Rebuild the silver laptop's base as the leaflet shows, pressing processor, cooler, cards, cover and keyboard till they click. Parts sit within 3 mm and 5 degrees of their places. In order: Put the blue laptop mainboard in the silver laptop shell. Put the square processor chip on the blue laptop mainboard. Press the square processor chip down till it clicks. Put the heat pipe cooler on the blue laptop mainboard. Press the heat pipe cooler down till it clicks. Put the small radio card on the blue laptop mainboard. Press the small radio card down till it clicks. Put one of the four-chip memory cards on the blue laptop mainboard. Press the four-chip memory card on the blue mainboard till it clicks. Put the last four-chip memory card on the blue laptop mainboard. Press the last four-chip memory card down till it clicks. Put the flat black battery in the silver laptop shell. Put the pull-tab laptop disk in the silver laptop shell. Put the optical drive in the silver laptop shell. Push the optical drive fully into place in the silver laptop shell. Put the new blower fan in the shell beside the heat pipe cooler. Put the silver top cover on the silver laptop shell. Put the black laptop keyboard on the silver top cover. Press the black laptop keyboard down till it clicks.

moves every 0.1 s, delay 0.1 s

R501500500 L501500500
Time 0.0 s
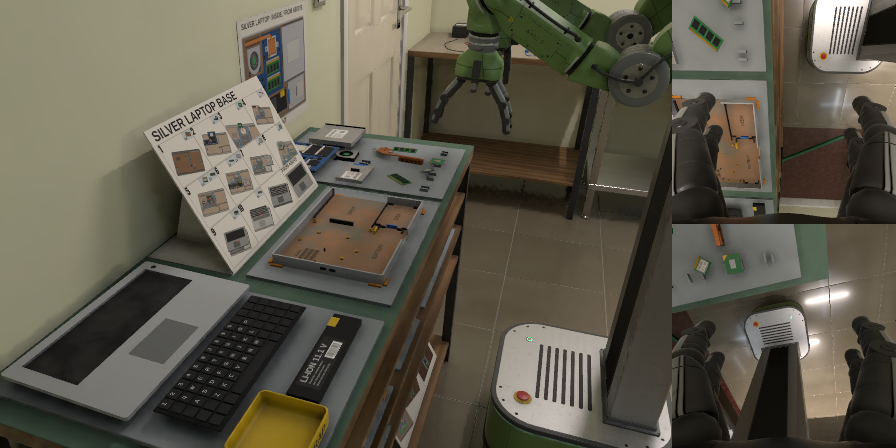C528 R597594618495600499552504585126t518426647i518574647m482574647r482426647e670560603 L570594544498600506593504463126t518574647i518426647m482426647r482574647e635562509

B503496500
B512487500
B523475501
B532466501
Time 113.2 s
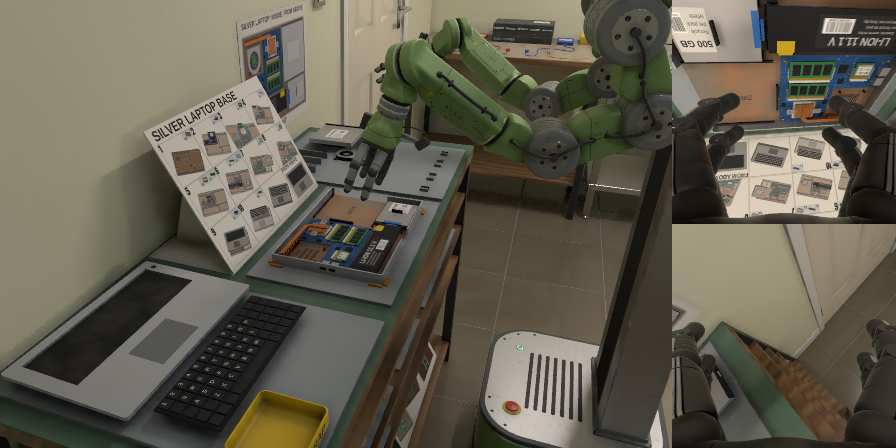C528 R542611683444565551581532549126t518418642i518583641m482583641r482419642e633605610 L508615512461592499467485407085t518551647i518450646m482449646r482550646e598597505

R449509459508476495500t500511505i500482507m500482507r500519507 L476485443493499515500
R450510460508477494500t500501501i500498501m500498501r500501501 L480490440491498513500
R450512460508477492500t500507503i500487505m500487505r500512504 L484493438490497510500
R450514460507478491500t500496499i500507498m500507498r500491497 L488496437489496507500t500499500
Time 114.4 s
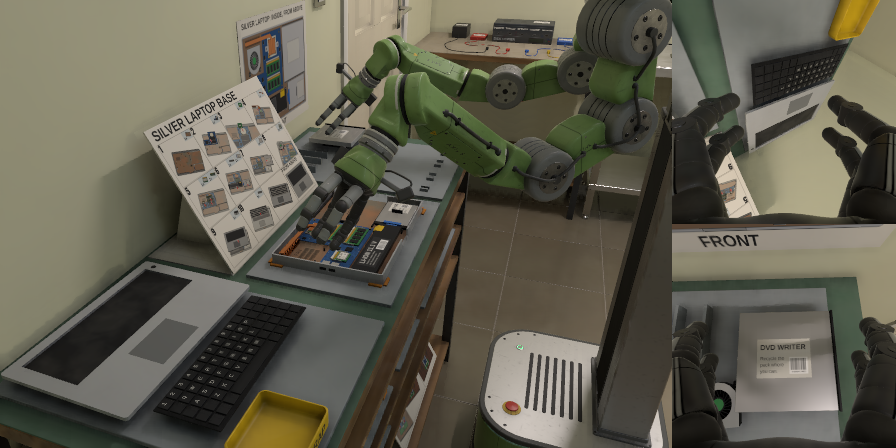C528 R497626647440577523535500594126t518420644i518579644m482579644r482421644e606594610 L491607445445571457484440422084t518550647i518450646m482449646r482550646e590600493

R501499500
L501500501
hold
hold
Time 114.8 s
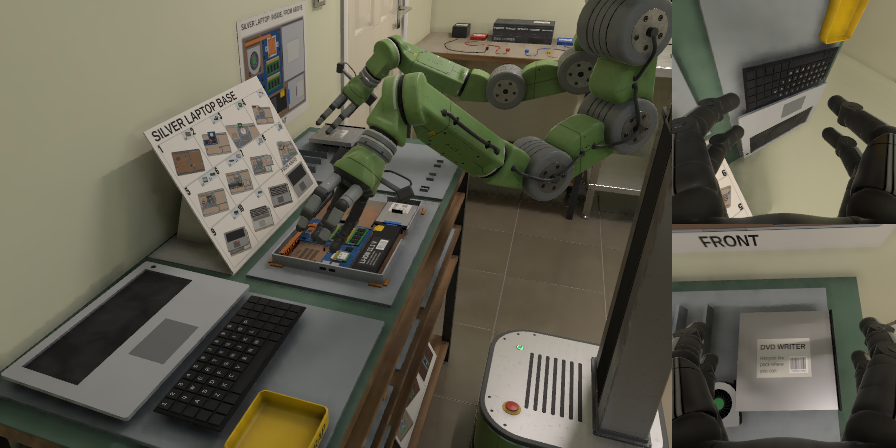C528 R497626647440577523535500594126t518420644i518579644m482579644r482421644e606594610 L492607444446571455484439422084t518550647i518450646m482449646r482550646e590600493

R501500502
hold
hold
L501499501
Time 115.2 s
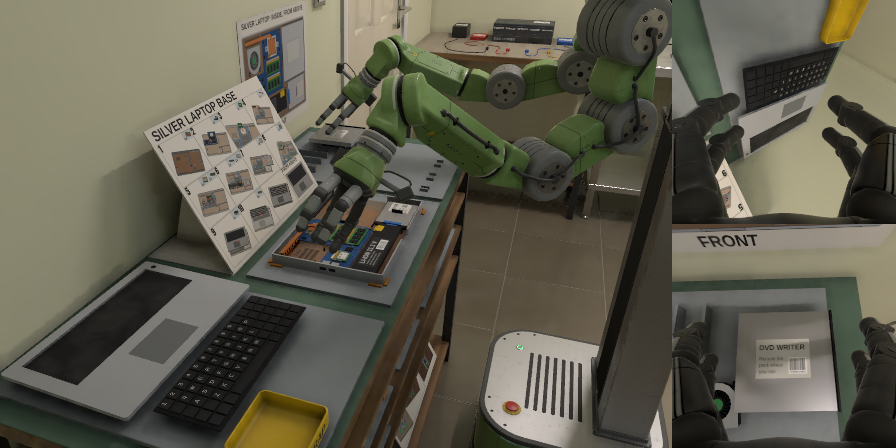C528 R496626648440577523535500594126t518420644i518579644m482579644r482421644e606594611 L492607444446571455484439422084t518550647i518450646m482449646r482550646e590600493

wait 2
R502507501
R502514501
R502515501
R501511501500500501500
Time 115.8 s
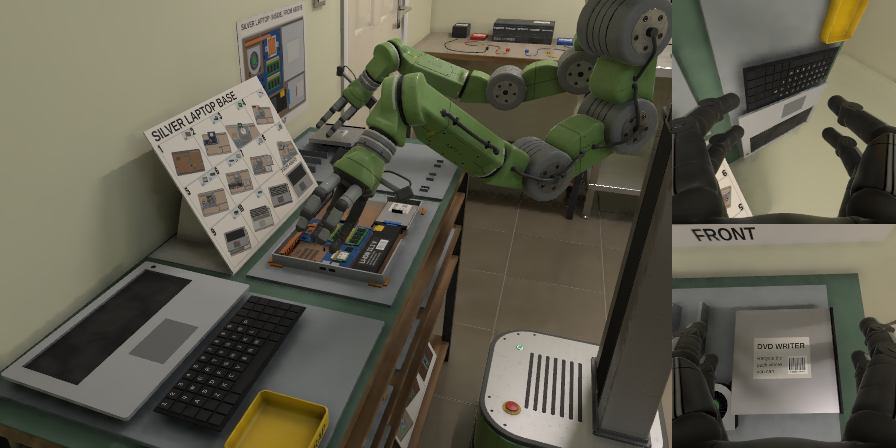C528 R497630648440577522535500594126t518420644i518579644m482579644r482421644e607595610 L492607444446571455484439422084t518550647i518450646m482449646r482550646e590600493

R501508501
R501507500
R501504500
hold
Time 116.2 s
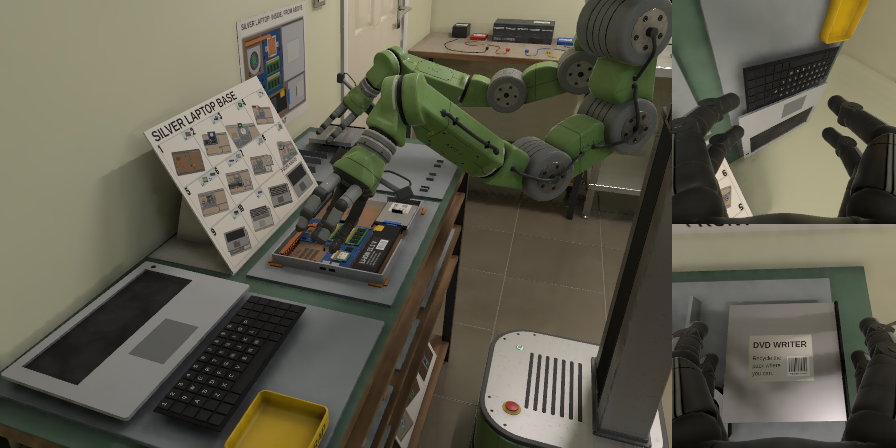C528 R497633648440577523535500594126t518420644i518579644m482579644r482421644e607597610 L491607444446571455484439422084t518550647i518450646m482449646r482550646e590600493

hold
Rt500507503i500497502m500497502r500504502
Rt500509503i500491503m500491503r500510503
Rt500509503i500487503m500487503r500513503
Rt500507501i500494501m500494501r500505501
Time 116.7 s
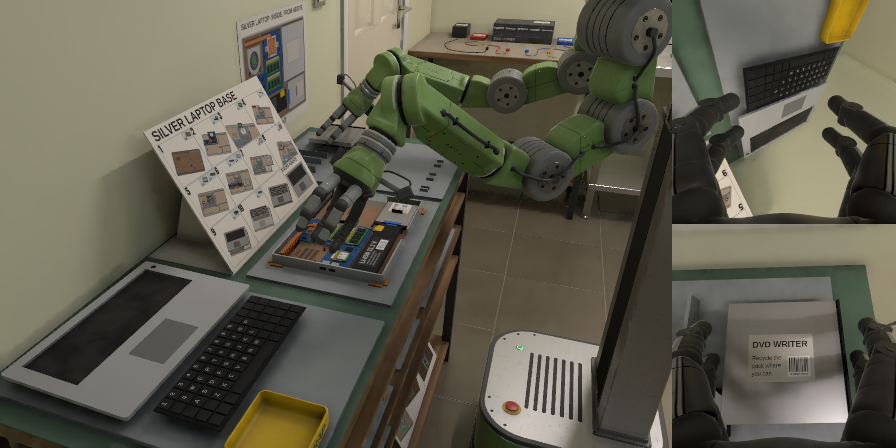C528 R497633648440576523535500594126t518427646i518574646m482574646r482426646e607597610 L491607444446571455484439422084t518550647i518450646m482449646r482550646e590600493

Rt500504501i500492503m500492503r500507503
Rt500511503i500482505m500479506r500521506
Rt500519505i500466506m500464507r500536507
Rt500520504i500467504m500462506r500539506
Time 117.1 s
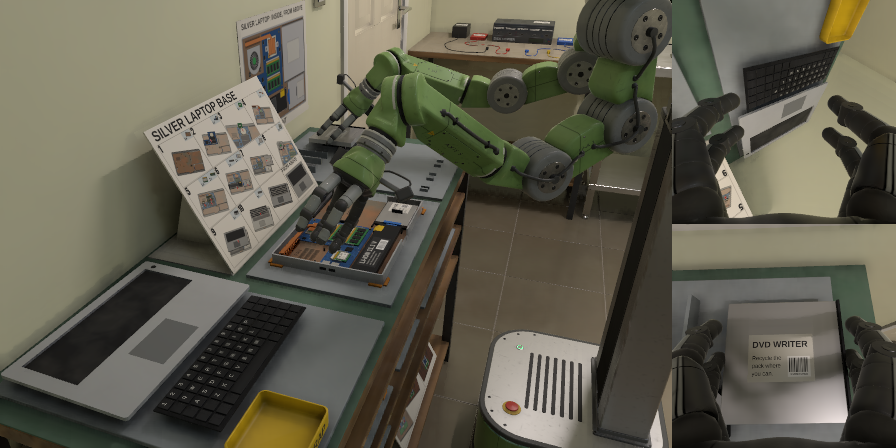C528 R497633648440576523535500594107t518437649i518560650m482570647r482429647e607597610 L492607444446571455484439422084t518550647i518450646m482449646r482550646e590600493

Rt500514502i500477501
Rr500538505
Rt500478495i500529494m500494499r500506499
Rt500481494i500533494m500495498
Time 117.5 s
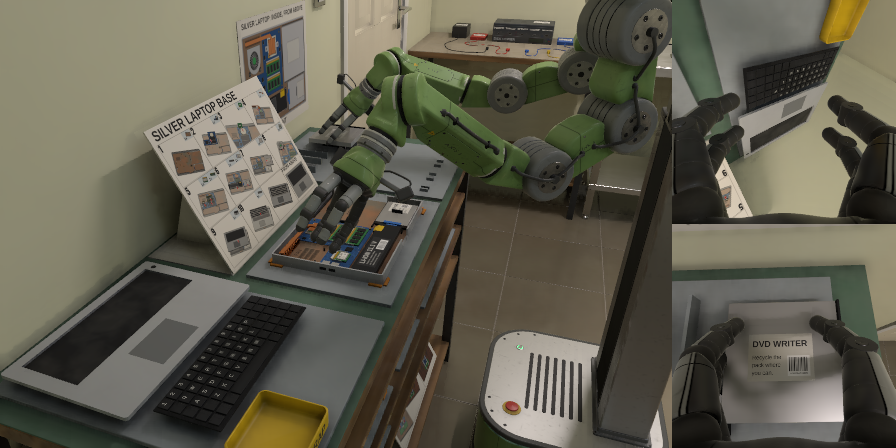C528 R497633648440576523535500594063t518454652i518532652m482569648r482430648e607597610 L492607444446571455484439422084t518550647i518450646m482449646r482550646e590600493

Rt500484495m500494498r500507498
Rm500492500r500509500
Rm500491502r500510501 L502499500
Rm500490502r500511502
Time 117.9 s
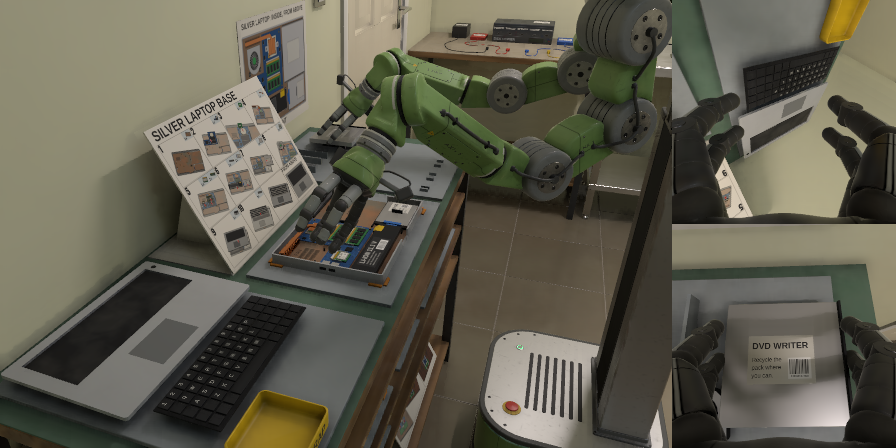C528 R497634648440577523535500594114t518434647i518564647m482571644r482430644e607597610 L491607444446571455484439422084t518550647i518450646m482449646r482550646e590600493

Rm500489503
Rm500488503r500512503
Rm500487504r500513504
Rm500486504r500514504
Rm500485504r500515504
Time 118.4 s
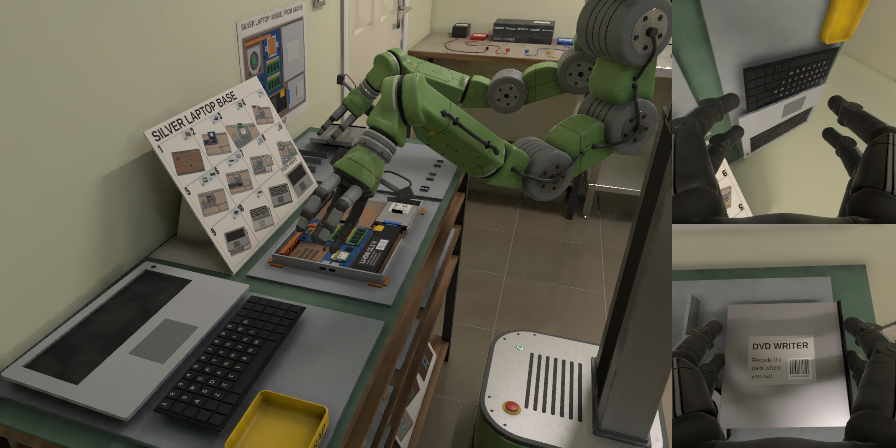C528 R497634648440576523535500594115t518434647i518565646m482570644r482430644e607597610 L492607444446571455484439422084t518550647i518450646m482449646r482550646e590600493

R502499500m500484504r500516504
Rm500483504
R501495500m500482505r500517505
R501491501m500481505r500518505
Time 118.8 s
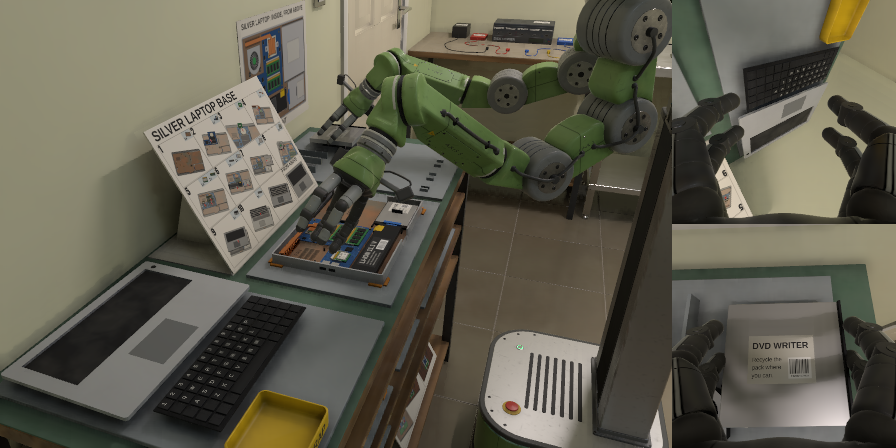C528 R497634648440576523535500594115t518434647i518565646m482570645r482430645e607597610 L492607444446571455484439422084t518550647i518450646m482449646r482550646e590600493

R501486501m500480505r500519505
R502485500r500521504
R501489500m500479504r500522504
R501495500m500478504r500523504
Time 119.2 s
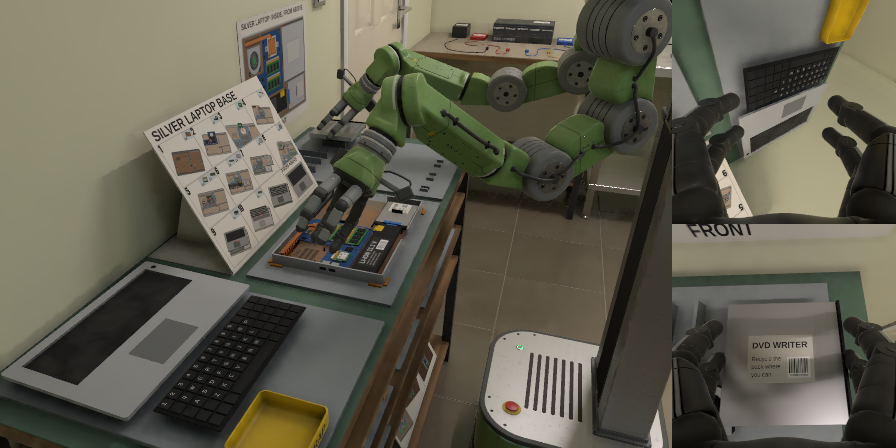C528 R497628648439576523535500594115t518434647i518565646m482569646r482430646e607595611 L492607444446571455484439422084t518550647i518450646m482449646r482550646e590600493

Rr500523504
Rm500477504r500524504
R502498498m500476504r500525504
R503492488m500475504r500526504
R504485476m500474504r500527504
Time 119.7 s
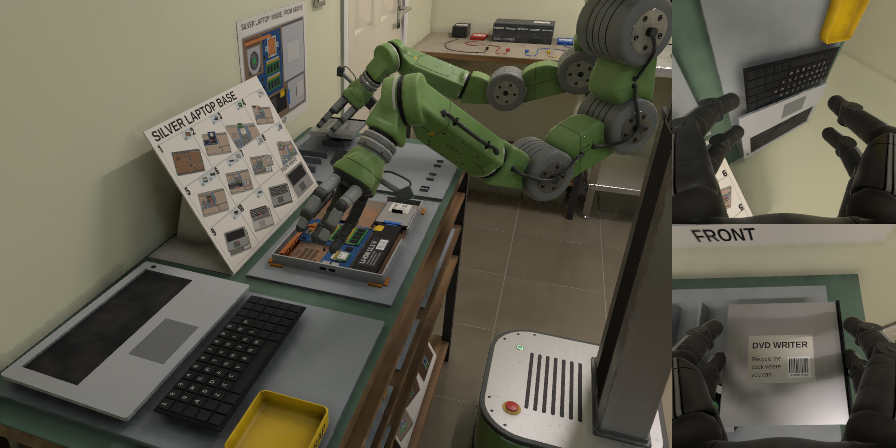C528 R497628647440576523535500594115t518434647i518565646m482569646r482430646e607595610 L492607444446571455484439422084t518550647i518450646m482449646r482550646e590600493

R505480463r500528504
R506480454m500473504
R507482448m500472504r500529504
R507486446m500471504r500530504
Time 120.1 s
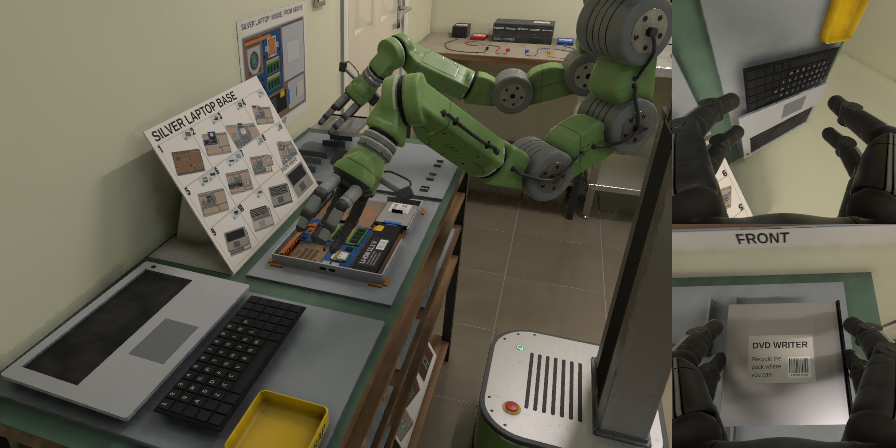C528 R499620631439576523535500594115t518434647i518565646m482569646r482430646e610596602 L492607444446571455484439422084t518550647i518450646m482449646r482550646e590600493

R507490446m500470504r500531504
R506492446
R507495446m500469503r500532503
R507497445m500468503r500533503
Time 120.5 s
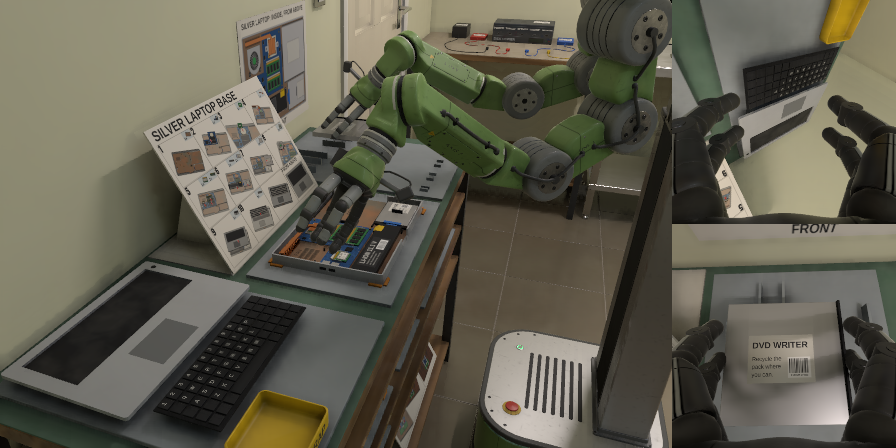C528 R501616608439576523535500593115t518434647i518565646m482569646r482430646e612596593 L492607444446571455484439422084t518550647i518450646m482449646r482550646e590600493

R507500445m500467503r500534503
R507502446r500534503
R507505447m500466503r500535503
R508507447500500499500m500465503
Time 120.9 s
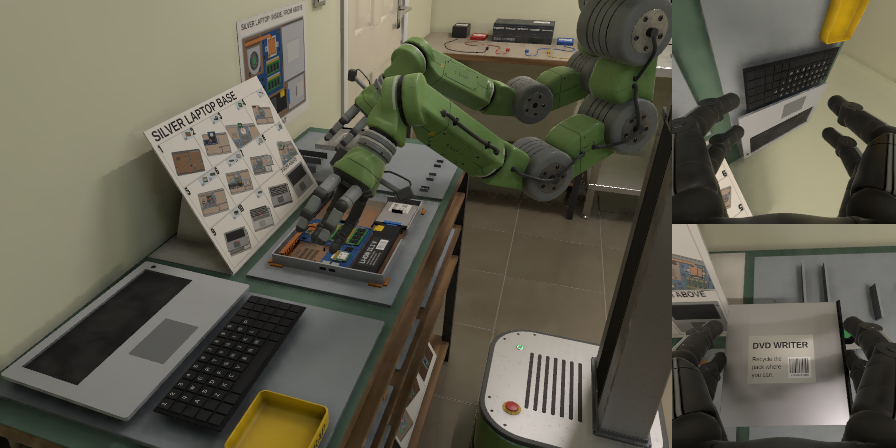C528 R504617585440576523536500593115t518434647i518565646m482570645r482431645e612596585 L492607444446571455484439422084t518550647i518450646m482449646r482550646e590600493

R507510447m500464503r500536503
R507513448m500463503r500537503
R507517450r500538503
R507520454m500462503
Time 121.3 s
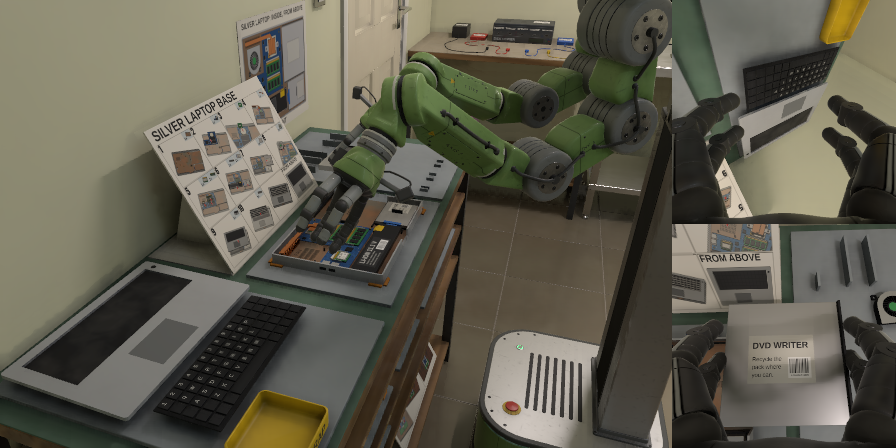C528 R506622562440577524536499593115t518434647i518565646m482569645r482431645e612596575 L492607444446571455484439422084t518550647i518450646m482449646r482550646e590600493

R505518465m500461503r500539502
R504514476m500460503
R503508488m500459503r500540502
hold
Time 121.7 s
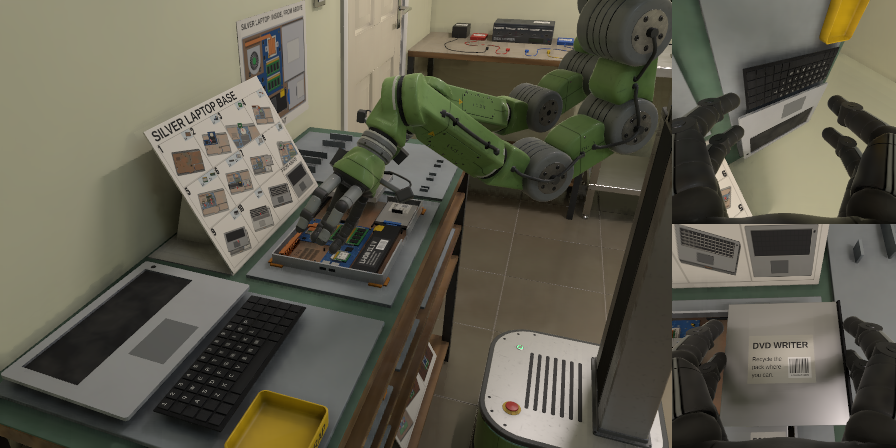C528 R508630548440577524536499593115t518434647i518565646m482569645r482431645e612596571 L492607444446571455484439422084t518550647i518450646m482449646r482550646e590600493

Rm500458503r500541503
Rm500457503r500542503
hold
Rm500456502r500543502
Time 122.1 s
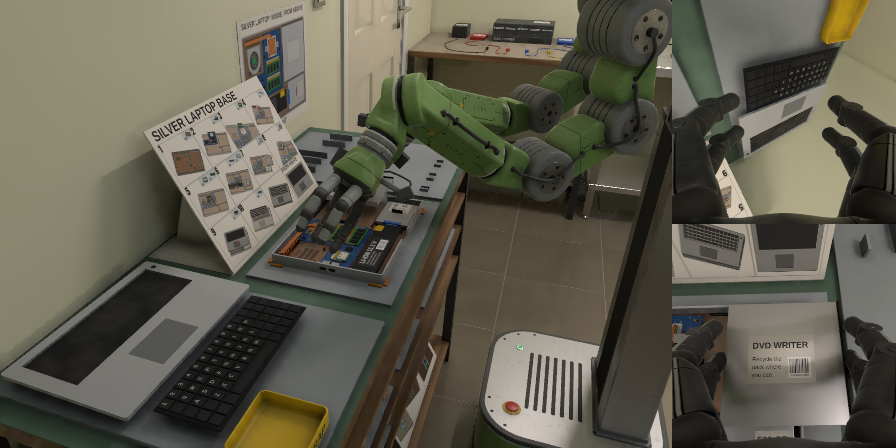C528 R508630548440577523536499593115t518434647i518565646m482569645r482431645e612596571 L492607444446571455484439422084t518550647i518450646m482449646r482550646e590600493

R501501501499499499500m500455502
R501503501499499497500r500544502
R501504501498500495500m500454502
R500503501498500496500r500545502
R499502502m500453502
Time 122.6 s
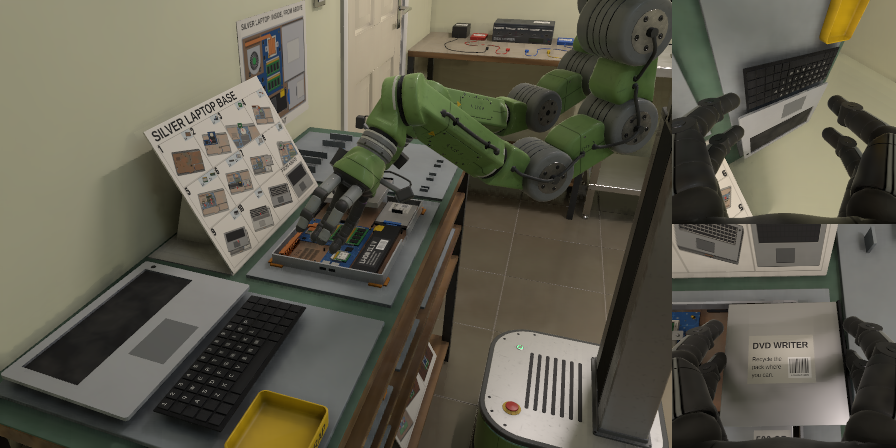C528 R508632548444580521535500594115t518434647i518565646m482569645r482431645e610595571 L492607444446571455484439422084t518550647i518450646m482449646r482550646e590600493

R498503502r500546502
R500504501500500502500
R502505501499500504500
R502508501499500505500
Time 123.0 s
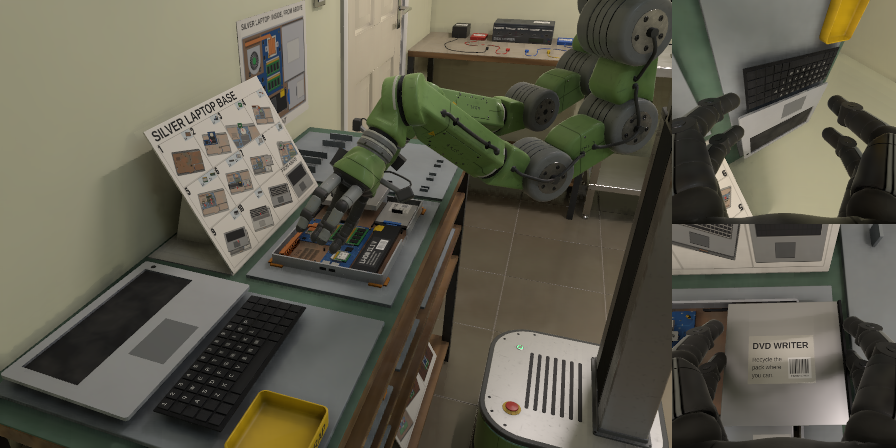C528 R507634548443580521535500594115t518434647i518565646m482569645r482431645e611596571 L492607444446571455484439422084t518550647i518450646m482449646r482550646e590600493

R502508500500499505500
R500505495
R498501491501500501500
R497499488502500500500
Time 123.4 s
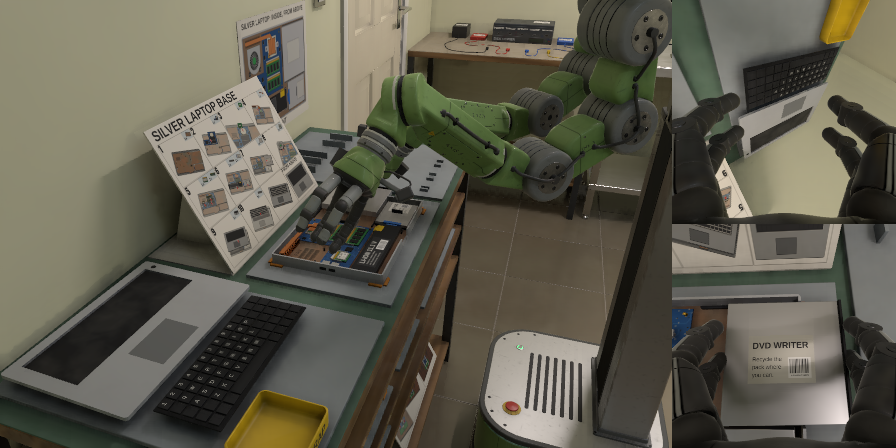C528 R507637547439577520534502594115t518434647i518565646m482569645r482431645e612598571 L492607444446571455484439422084t518550647i518450646m482449646r482550646e590600493

R497499488502500499500
hold
hold
R502499501
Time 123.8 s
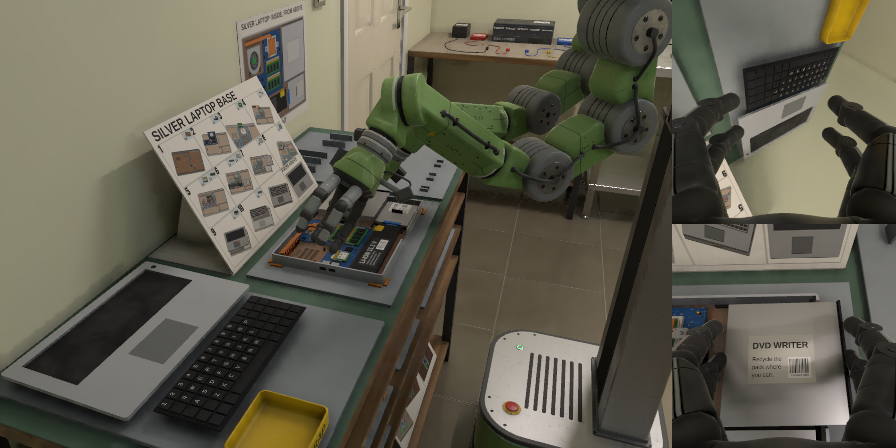C528 R506637543440577523535500594115t518434647i518565646m482569645r482431645e610596568 L491607444446571455484439422084t518550647i518450646m482449646r482550646e590600493

hold
Rt500497500i500504500m500457504r500543504
R501498500t500491500i500510500m500463508r500536508
Rt500490499i500511499m500467509r500532509
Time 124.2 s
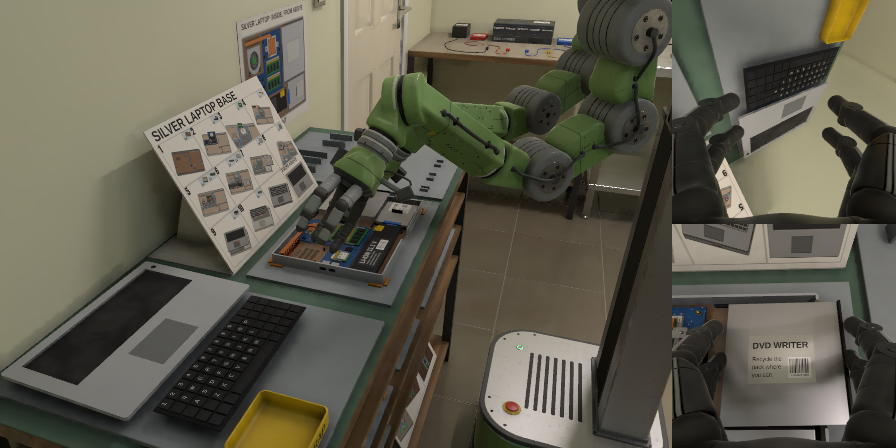C528 R506637543440577522535500594119t518432647i518567646m482569646r482431646e610596568 L492607444446571455484439422084t518550647i518450646m482449646r482550646e590600493

Ri500507499m500470508r500530508
Rm500470507r500529507
Rm500472506r500528506
Rm500473506r500527506
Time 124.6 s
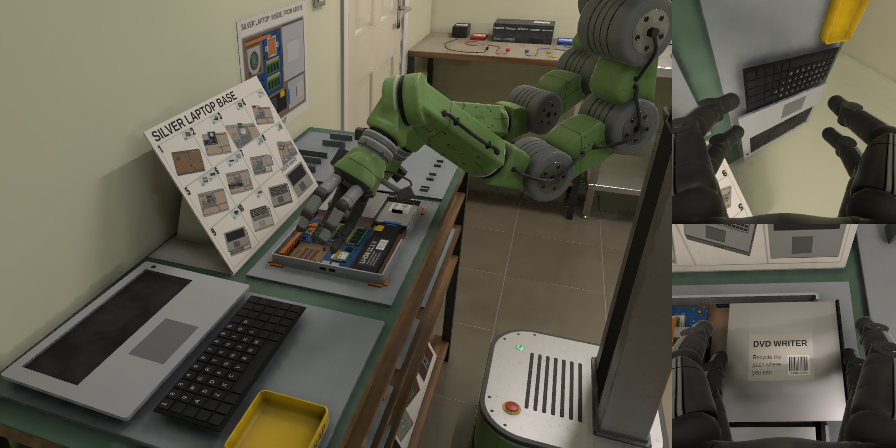C528 R506636543440577522535500594126t518423646i518576646m482570648r482430649e610596568 L492607444446571455484439422084t518550647i518450646m482449646r482550646e590600493

Rm500475506r500526505
Rm500476506r500524505
Rm500477505r500523504
Rm500478505r500521504
Rm500479505r500520504
Rm500480504r500518504
Rm500482504r500517504
Rm500483503r500516503
Rm500485503r500515503
Rm500486503r500514503
Rm500487503r500512503
Rm500489503r500511503
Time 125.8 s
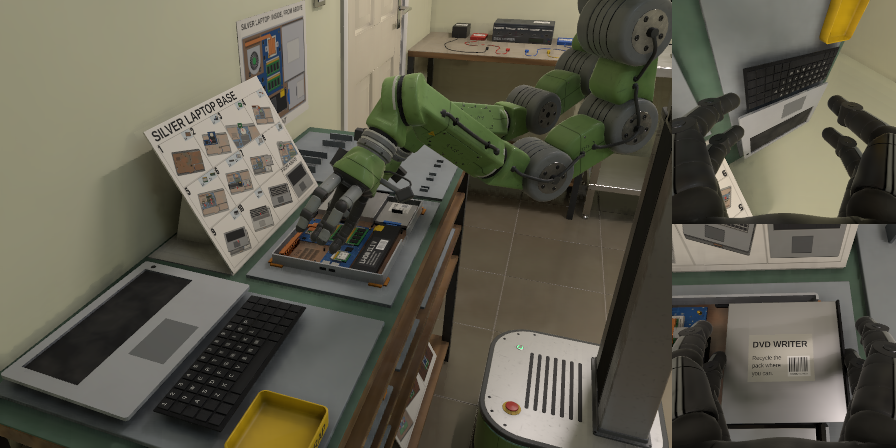C528 R506637543440577522535500594126t518423646i518576646m482571647r482428647e610596568 L492607444446571455484439422084t518550647i518450646m482449646r482550646e590600493

Rm500490503r500510503
Rm500491503r500509503
Rm500492503r500508503
Rm500493503r500507502
Rm500495502r500506502
Rm500495502r500505502
Rm500496501r500504501
Rm500497501r500503501
Rm500498501r500502501
Rm500499500r500501500
Rm500500499r500501500
Rm500501500r500500499
Rm500502500r500499500
Rm500502500r500498500
Rm500503499r500498500
Rr500498499
Rr500498499
Rm500501499
hold
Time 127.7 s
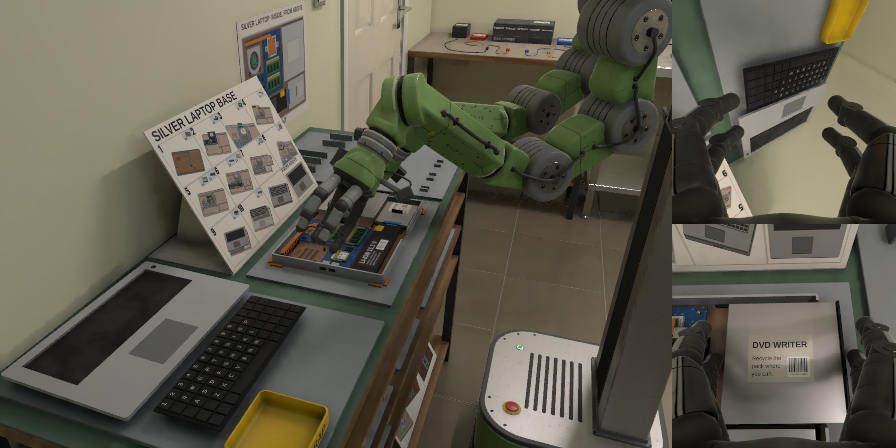C528 R506637543440577522535500594126t518423646i518576646m482576646r482424646e610596568 L492607444446571455484439422084t518550647i518450646m482449646r482550646e590600493

R501499501499500501500
R501495501494500503500
R501491501489500505500
R501491500489500505500
R500493496492500503500
